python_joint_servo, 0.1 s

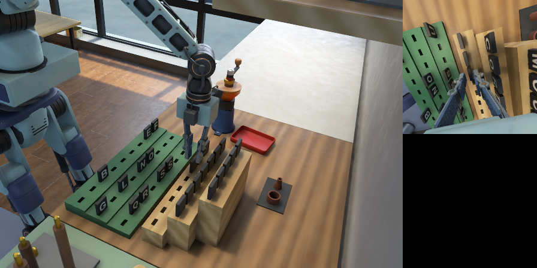R joints 12 52 26 89 -29 46 -64, 581 58 118, 0 0 -100, 100 0 0, 22. Torso joints 428. Base. Camera 868 -623 714, -30 76 -58, 91 42 7
arm.servo_j([0.202, 0.908, 0.452, 1.551, -0.500, 0.802, -1.122])
arm.gripper.move(0.022)
torso.move(0.428)
base.move(0.000, 0.000, 0.000)

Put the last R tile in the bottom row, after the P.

arm.servo_j([0.247, 0.862, 0.464, 1.597, -0.489, 0.805, -1.151])
